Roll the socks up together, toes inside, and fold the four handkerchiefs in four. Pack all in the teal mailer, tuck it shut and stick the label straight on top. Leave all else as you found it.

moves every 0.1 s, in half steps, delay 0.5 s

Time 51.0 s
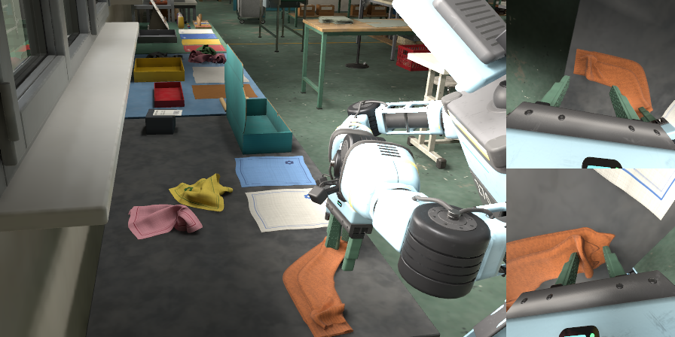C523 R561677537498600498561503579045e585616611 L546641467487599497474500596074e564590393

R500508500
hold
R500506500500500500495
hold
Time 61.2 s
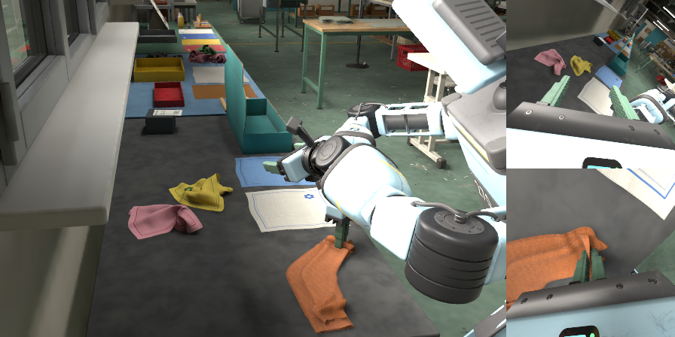C523 R561678537498600498561503579006e585617611 L518603511457527586582472550074e565590390

L512482503505510518500
L506490502503506511500
L502496501
hold
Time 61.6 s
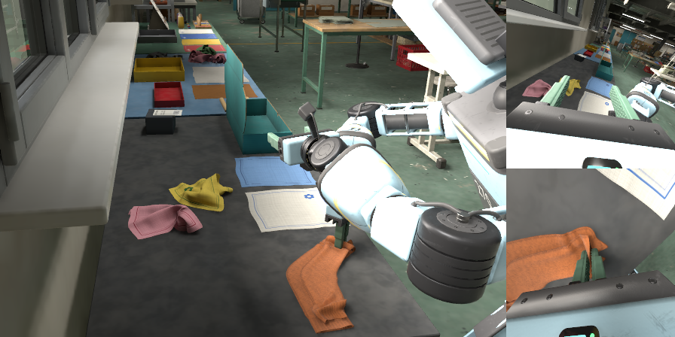C523 R561678537498600498561503579006e585617611 L523592514469505595595497531074e566590389

hold
R494474498496504505500
R488450497493510510500
R484450497493510510500
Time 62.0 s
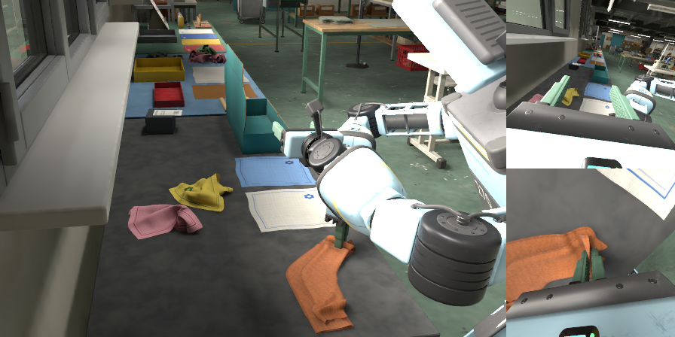C523 R561678537498600498561503579006e585617611 L525589514474500597596506526074e566590389

R488462499493508508500
R488466499494508507500 L500500500
R487466496496508507500
R485466496496506507500
R484466497496506507500
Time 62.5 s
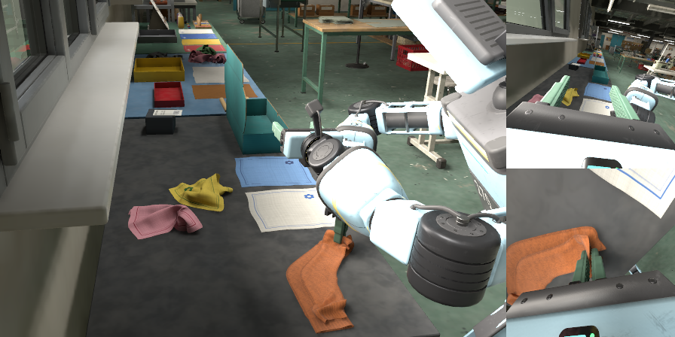C523 R559671537493600495564509576006e586615613 L524589514474500597596506526074e566590389

R484468497494508507500e501480504
R484468497494506507500
R482468497496506507500
R482468497496508507500
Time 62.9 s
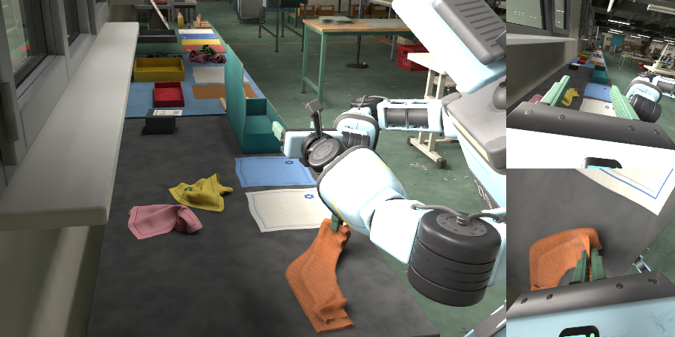C523 R556664536487599492568515572006e586612614 L524589514474500597596506526074e566590389

R480468496496508507500
R480468498496506507500
R480466498494506507500
R480468498494506507500
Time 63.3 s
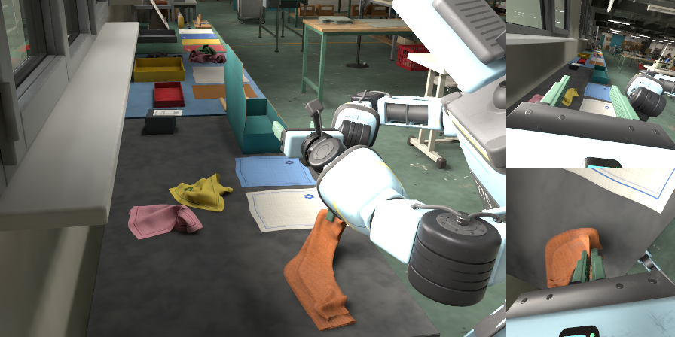C523 R553657536481598488570522568006e586608615 L525589514474500597596506526074e566590389

R480468498496508507500
R478468496496508507500
R478466496495506509500
R478466498495506509490
